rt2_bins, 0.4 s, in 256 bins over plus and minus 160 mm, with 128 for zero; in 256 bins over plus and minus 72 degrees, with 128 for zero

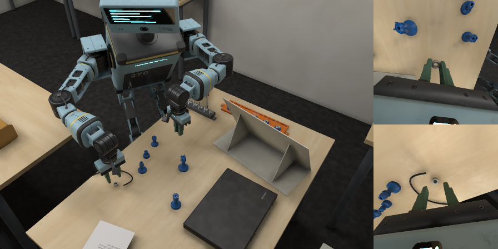R 638 -333 794, -1 0 -100, 30 -95 0, 38. L 553 -4 863, 0 0 -100, -96 -27 0, 19. Base. Camera 1530 -382 1898, -67 28 -69, 39 92 0

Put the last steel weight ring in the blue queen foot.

0 128 128 127 128 128 128 167 128 128 128 128 128 128 254 128 128 128
